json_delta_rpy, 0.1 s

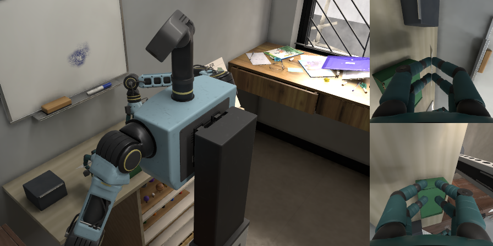R 463 -180 987, -25 18 -95, -97 -1 25, 13, tips 19 -15 131, 19 14 131, -19 14 131, -19 -15 131. L 431 107 998, 86 -2 -52, 52 -2 86, 0, tips 19 6 130, 19 -4 130, -19 -4 130, -19 6 130. Base. Camera -511 680 1865, 53 -65 -55, -78 -63 0

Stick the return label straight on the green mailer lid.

{"right": {"position": {"x": 0.1, "y": -0.4, "z": -0.1}}, "left": {"position": {"x": -4.9, "y": -21.2, "z": -0.4}, "rotation": {"roll": -0.3, "pitch": 0.5, "yaw": 0.3}}}
